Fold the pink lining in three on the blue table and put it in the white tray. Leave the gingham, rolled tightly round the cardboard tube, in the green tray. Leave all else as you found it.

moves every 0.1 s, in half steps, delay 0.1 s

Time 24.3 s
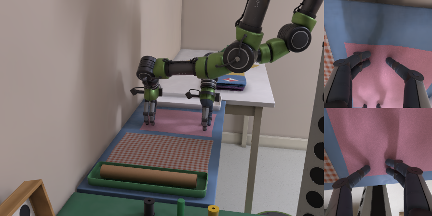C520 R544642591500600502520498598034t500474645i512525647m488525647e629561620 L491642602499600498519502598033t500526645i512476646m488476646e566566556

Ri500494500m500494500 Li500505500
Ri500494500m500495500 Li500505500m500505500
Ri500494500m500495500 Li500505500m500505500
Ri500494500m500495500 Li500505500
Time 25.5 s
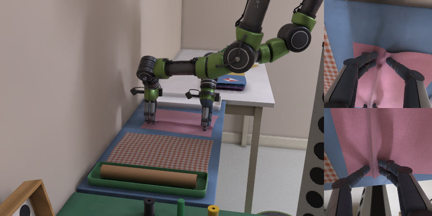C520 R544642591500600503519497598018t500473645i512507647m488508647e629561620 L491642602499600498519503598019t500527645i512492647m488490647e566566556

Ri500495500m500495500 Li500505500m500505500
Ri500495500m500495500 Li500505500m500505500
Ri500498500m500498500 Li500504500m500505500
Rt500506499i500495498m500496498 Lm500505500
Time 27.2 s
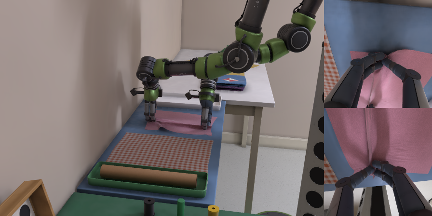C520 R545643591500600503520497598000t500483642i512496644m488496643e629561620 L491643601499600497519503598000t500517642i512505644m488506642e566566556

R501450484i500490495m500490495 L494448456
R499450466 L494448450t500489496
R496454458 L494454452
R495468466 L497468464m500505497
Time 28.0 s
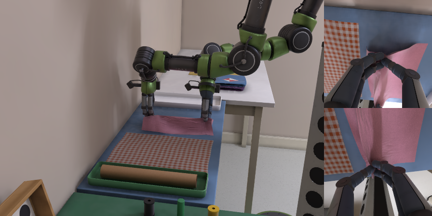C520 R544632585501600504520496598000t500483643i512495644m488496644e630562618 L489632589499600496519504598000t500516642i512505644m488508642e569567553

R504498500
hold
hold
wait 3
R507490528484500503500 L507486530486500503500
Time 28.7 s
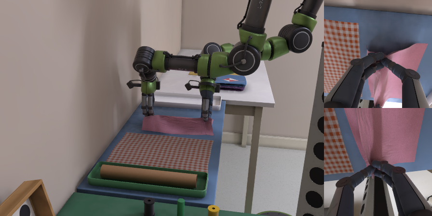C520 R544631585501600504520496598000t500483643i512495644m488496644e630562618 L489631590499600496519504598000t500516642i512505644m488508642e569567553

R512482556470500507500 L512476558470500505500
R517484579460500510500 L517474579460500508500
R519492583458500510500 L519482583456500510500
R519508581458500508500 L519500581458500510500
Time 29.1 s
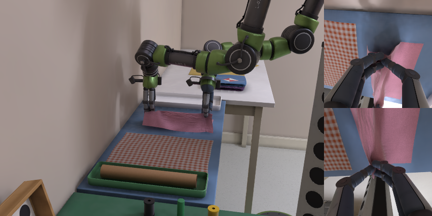C520 R545629592498600490520510598000t500483643i512495644m488496644e635563623 L490629597497598483519517597000t500516642i512505644m488508642e568566556

R517522577460500508500 L515512577460500508500
R515534569466500505500 L515526569468500507500
R513538564472500505500 L514532561474500505500
R512540558478500505500 L514538555480500505500
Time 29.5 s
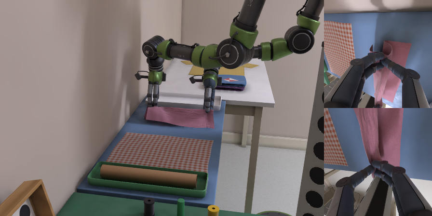C520 R548632605493594467518534592000t500483643i512495644m488496644e638564629 L493630610492591459517541589000t500516642i512505644m488508642e563564565

R514540551484500503500 L514536549484500503500
R509530536490500502500 L509524534490500502500
hold
L502502504
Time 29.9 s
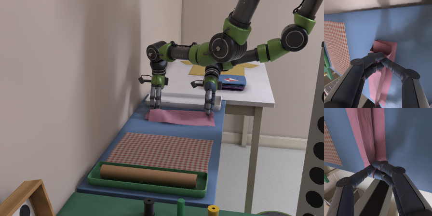C520 R549639614491589456518545588000t500483643i512495644m488496644e634563633 L495636619490586450516551584000t500516642i512505644m488508642e558561573

hold
hold
hold
hold
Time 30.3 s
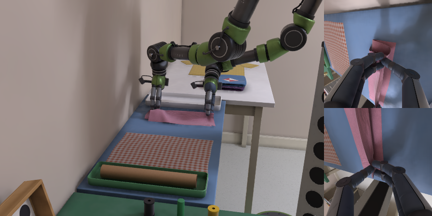C520 R549639615491589456517545588000t500483643i512495644m488496644e634563633 L495637619490586449516552584000t500516642i512505644m488508642e558561574

hold
L500500500
hold
hold
hold
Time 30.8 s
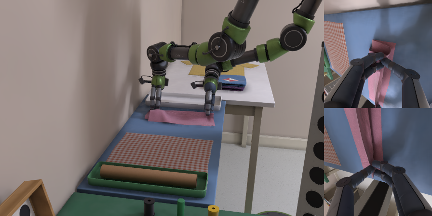C520 R549639615491589456517545588000t500483643i512495644m488496644e634563633 L494637619490586449516551584000t500516642i512505644m488508642e558561574

R504504502 L504504504
R504508506i500491495 L504508506
R504506504t500509498i500498498m500498498 L504506508t500492498i500502498m500498500
R502500500t500503501i500511501m500511501 L502502506t500498501i500489501m500485503
R502494496t500499502i500520502m500520502 L502500506t500502503i500481502m500481503
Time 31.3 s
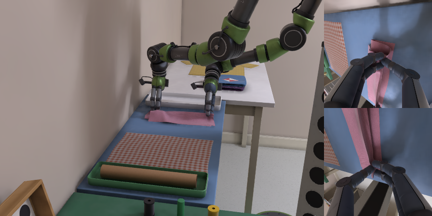C520 R550640615491589456517545588000t500484643i512496644m488496644e633563634 L495638620490586449516552584000t500516642i512504644m488508642e557561574

R502494494t500497502i500521502m500520502 Lt500504503i500479502m500478503
R502494494t500496502 L502498504i500484502m500483503
R502490496t500497501 L502494506t500503501
R502472502506500500500t500493500i500508500m500508500 L505478514504500500500t500507500i500492501m500490501
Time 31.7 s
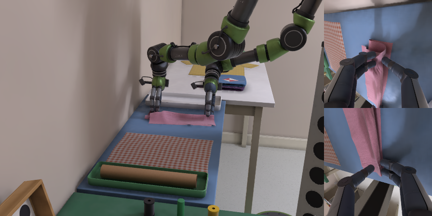C520 R550640615491589456517545588015t500483645i512515646m488515646e634563633 L495638621490586449516552584015t500517645i512485646m488487646e557560575

R502454504510500498500t500494500m500506500 L507464518510500498500
R502452494520500497500i500504500 L504460508518500497500
R499460478526500495500 L502466488526500495500i500498500m500498500
R496476460532500493500 L497478466532500495500
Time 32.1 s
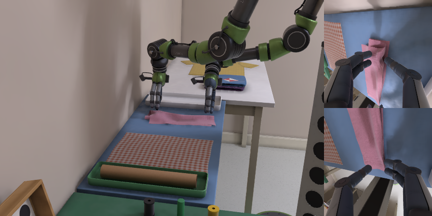C520 R549634615492592461518540590028t500477645i512523647m488522646e637564632 L495634624491588454517547587029t500524645i512478647m488477647e558561574

R492484448536500493500 L492484450538500492500
R490490442538500492500 L490490442538500492500
R490492442540500492500 L490492442540500492500
R490492442540500494500 L490492442538500492500
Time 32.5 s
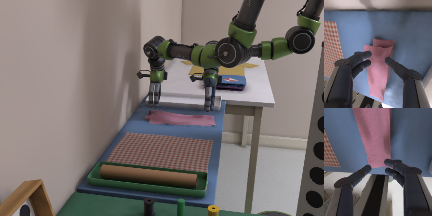C520 R548631608497598481519520596029t500476645i512523647m488523646e638564627 L494631617495596473518527594030t500524645i512477647m488477647e563564564

R492490446536500495500 L492492446538500492500
R494492462526500497500 L494494462526500495500
R499496480
L502498496
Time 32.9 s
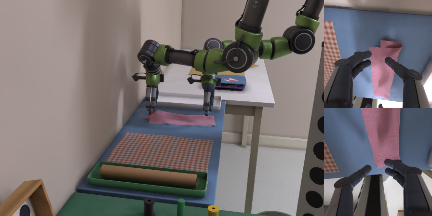C520 R546630599500600502519498598029t500476645i512523647m488523646e635564623 L492630608500600495519505598030t500524645i512477647m488477647e567566557

hold
hold
hold
hold
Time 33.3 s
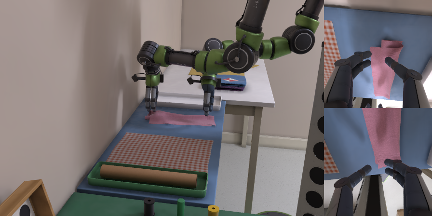C520 R546630598501600504519496598029t500476645i512523647m488523646e635563622 L492630608500600496519504598030t500524645i512477647m488477647e567566556

L502496498
hold
hold
L504498500
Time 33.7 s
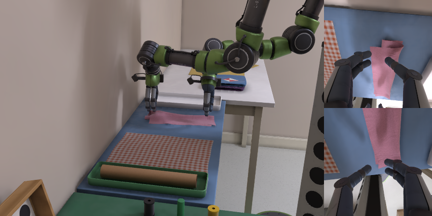C520 R546630598501600504519496598029t500476645i512523647m488523646e635563622 L492630608500600496519504598030t500524645i512477647m488477647e567566556

hold
hold
L506504500514500497500t500507500i500493500m500493500
L510510498528502495500
L514514497540502492500
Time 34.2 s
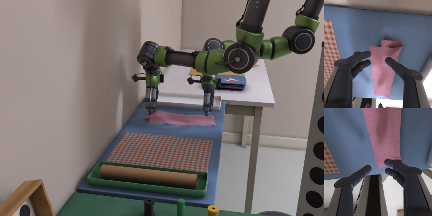C520 R546630598501600504519496598029t500476645i512523647m488523646e635563622 L493630608501600500519500598036t500527645i512475647m488474647e568566556

L514514495542500492500
L514514497542500492500
L512516498540500494500
L510522500532500495500
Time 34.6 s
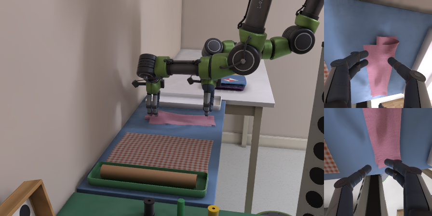C520 R546630598501600504519496598029t500476645i512523647m488523646e635563622 L495633608505597525519475595044t500531645i512470647m488470647e570567553

L508530500524500497500
L506536500514500497500
L504540502
L502530510
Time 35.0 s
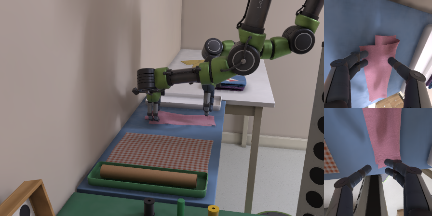C520 R546630598501600504519496598029t500476645i512523647m488523646e635563622 L496638608508592538519462590044t500531645i512470647m488470647e569567552

L499516520
L501510528
L499504530i500496501m500496501
L499488522i500495501
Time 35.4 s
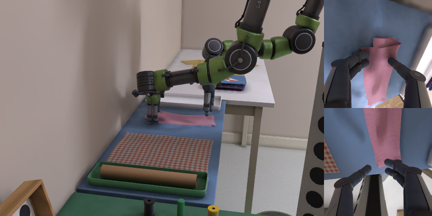C520 R547630598500600504519496598029t500476645i512523647m488523646e635563622 L495640611507592538519462590041t500531645i512473646m488473645e566566553

L500472512498500500500t500496500i500501501m500501501
L502462502492500502500t500495500i500503501m500503501
L504460496484500503500
L504468492474500505500t500495500i500504500m500504500
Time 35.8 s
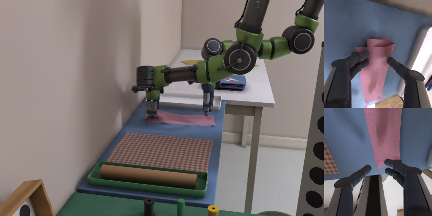C520 R546630598501600504519496598029t500476645i512523647m488523646e635563622 L495636613507593535519464592037t500528645i512473647m488473647e567566554

L502478492468500507500t500493499i500506499m500506499
L502484492462500508500t500498500i500502500m500502500
L500484492462500508500t500494499i500506499m500505499
L500484490460500508500t500502500i500499500m500499500
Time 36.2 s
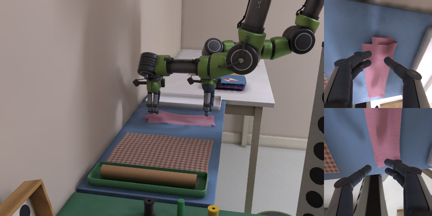C520 R546630598501600504519496598029t500476645i512523647m488523646e635563622 L495633611504599516520483597028t500523645i512478646m488478646e569567554

L500484490464500507500
L502488494474500505500t500503501
hold
hold
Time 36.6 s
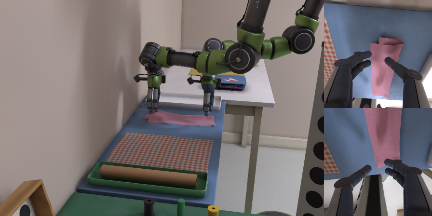C520 R546630598501600504519496598029t500476645i512523647m488523646e635563622 L494631609500600497520503598030t500524645i512477646m488477646e569566556

hold
R504532512 L502528504t500503500i500497500m500497500
R507564520 L504556508500498502500
R507578520 L504572508t500503500i500497500
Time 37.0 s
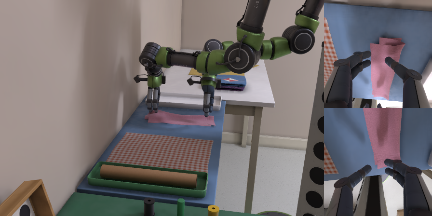C520 R546632599501600504519496598029t500476645i512523647m488523646e635563622 L494633609500600496520504598032t500525646i512476646m488476646e568566556

R504566510 L504562506
R502540504 L502540502
Lm500499500
hold
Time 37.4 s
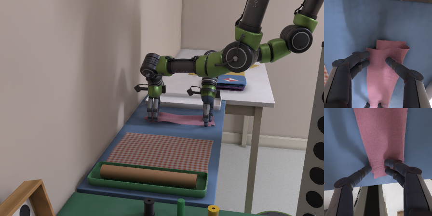C520 R547642601500600504519496598029t500477645i512523646m488523646e633563623 L494642611499600497519503598035t500526645i512474646m488474646e567566557

Lt500503501
Rt500499501
Rm500500501
Rt500503501i500497501m500497501 L504510496t500499501i500504500m500504500
Rt500504500i500496500m500496500 Lt500497501i500505500
Rt500505500i500495500m500495500 Lm500504500
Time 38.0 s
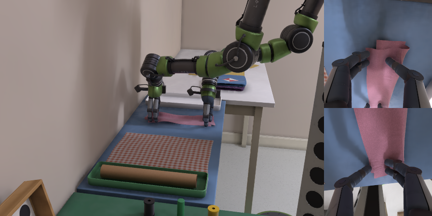C520 R547642601500600504519496598029t500477645i512523647m488523647e633563623 L494642611499600498519503598035t500526645i512474646m488474646e567566557

R504510500t500505500i500494500m500495500 Lt500502501i500505500m500504500
Rt500505500m500495500 Li500505500m500504500
Rt500505500i500495500m500496500 Lm500504500
Rt500505500i500495500m500495500 Li500505500m500504500
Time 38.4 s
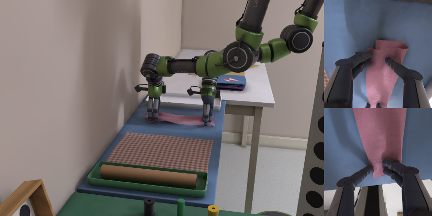C520 R547642601500600504519496598020t500481646i512518647m488518646e633563623 L494642611499600498519502598028t500525645i512480646m488479646e567566557

Rt500505500i500495500 Li500505500m500504500
Rt500506500i500495500m500496500 Li500505500m500504500
Ri500494500m500495500 Li500505500m500504500
Rt500507499i500494500m500495500 Li500505500m500504500
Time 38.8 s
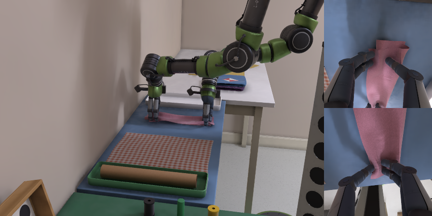C520 R546642601500600504519496598014t500483646i512515647m488515647e633563623 L494642611499600498519502598024t500525645i512485646m488483646e567566557

Rt500507499i500494499m500495500 Li500505500m500504500
Rt500505499i500499499m500495500 Li500505500m500504500
Rt500502499i500499499m500495500 Li500505500m500504500
Rm500495500 Li500505500m500504500
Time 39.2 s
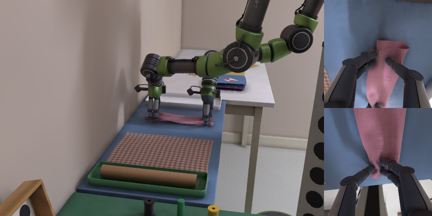C520 R546642601500600504519497598008t500485647i512512647m488510647e633563623 L494642611499600498519502598019t500525645i512491647m488487646e567566557

Rt500503499m500499500 Li500505500m500505500
Rt500507498i500496499m500497499 Li500505500m500505500
R506510502t500511496i500493498m500494497 Li500505500m500505500
Rt500513495i500491497m500492497 Lm500505500
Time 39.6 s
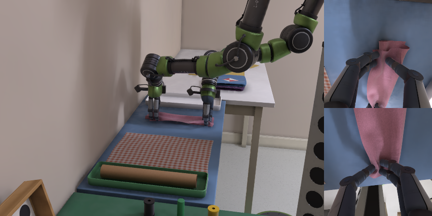C520 R546642601500600504519496598007t500486646i512512646m488508647e633563623 L494642611499600498519503598015t500525645i512496647m488492647e567566557

Ri500493497m500493497 Lm500505500
Lm500505500
Lt500498500i500503499m500502499
Lt500494499i500506497m500504497
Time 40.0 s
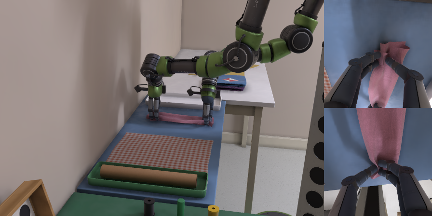C520 R547642601500600504519496598000t500491644i512508645m488506645e633563623 L494642611499600498519503598011t500526645i512499647m488497647e567566557

Lt500489498i500509496m500507496
Lt500490498
hold
hold
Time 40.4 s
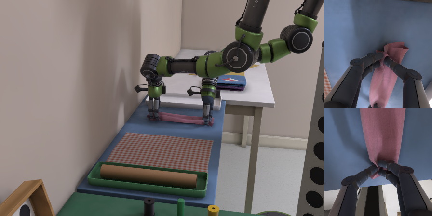C520 R547642601500600504519496598000t500491644i512508645m488506645e633563623 L494642611499600497519503598002t500521644i512504645m488500645e567566557

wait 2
R506502502 L504504496
R506482510t500513494i500492497m500491497 L504484500t500488496i500508495m500509496
R509458520t500516492i500490496m500489495 L504458506t500486495i500510494m500511495
R509434530i500489496 L507434518t500486495
R511422536m500488495 L509420528t500486495i500511494m500511494
